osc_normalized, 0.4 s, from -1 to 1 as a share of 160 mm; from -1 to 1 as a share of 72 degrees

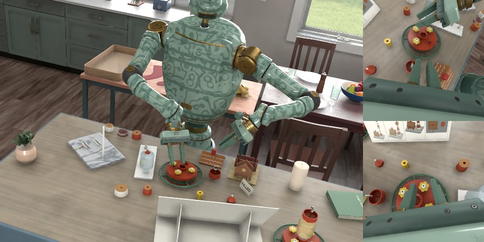R 563 188 905, 51 51 -69, 71 -70 2, 32. L 425 311 959, 44 -55 -71, -79 -62 -1, 13. Base. Camera 1774 768 1855, -78 -38 -50, -49 87 11

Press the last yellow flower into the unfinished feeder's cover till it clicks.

[-0.203, -0.532, -0.005, 0.008, -0.004, 0.029, 0.41, 0.000, 0.000, 0.000, 0.000, 0.000, 0.000, 0.75, 0.000, 0.000, 0.000]
